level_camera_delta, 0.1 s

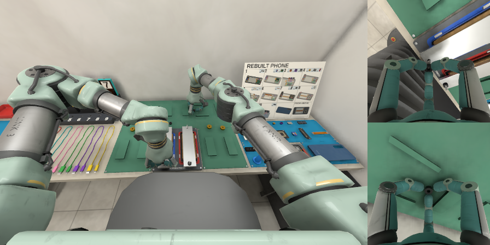R 63 521 561, 0 100 0, -100 0 -8, 23, tips 0 -20 132, 17 10 132, -16 9 133. L -80 465 205, -1 100 0, -3 0 100, 12, tips 0 14 132, 12 -7 132, -12 -7 132. Base. Head 0 48. Camera 521, 0 75 67, 100 0 0

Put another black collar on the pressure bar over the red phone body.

R500500500500500500501i500500500m499501500 L501501500500500499488t500498499i496502498m504502498 B500500500
